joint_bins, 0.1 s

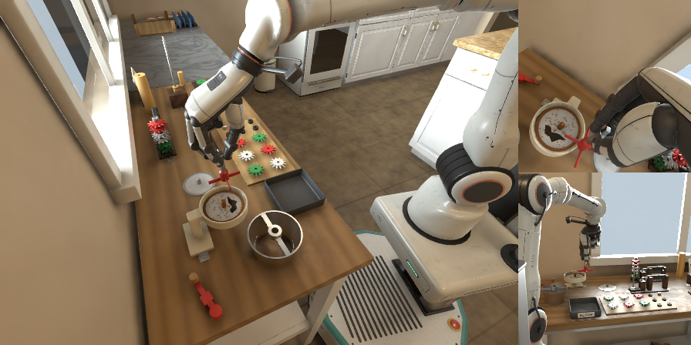R joints 22 4 98 12 57 -62, 627 -134 1044, 0 0 -100, 98 21 0, 1, tips 21 54 177, 35 76 179, 9 76 177, -14 58 81, -31 58 73. Torso joints 416. Camera 623 316 1414, -13 -71 -70, -98 19 -1

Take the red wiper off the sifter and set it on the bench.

135 131 130 134 127 117 0 128 128 128 128 128 128 128 128 128 128 129 128 128 128 128 128
